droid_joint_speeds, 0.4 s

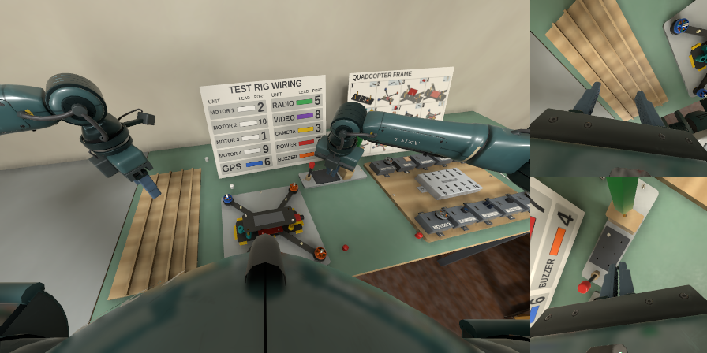R joints 84 44 -92 104 -111 87 -83, 496 -210 76, 21 -15 -96, -59 -81 0, 5. L joints 118 67 -117 122 -82 84 16, 377 286 149, 1 0 -100, -59 -81 -1, 62. Torso joints 373. Base. Head 0 48. Camera 108 0 479, 67 0 -74, 0 -100 0

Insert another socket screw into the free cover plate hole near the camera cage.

[0.07, 0.05, -0.11, 0.52, 0.03, -0.34, -1.20, 1.00, 0.00, 0.00, 0.00, 0.00, 0.00, 0.00, 0.00, 0.44, 0.000, 0.000, 0.000, 0.000, 0.00, 0.00]
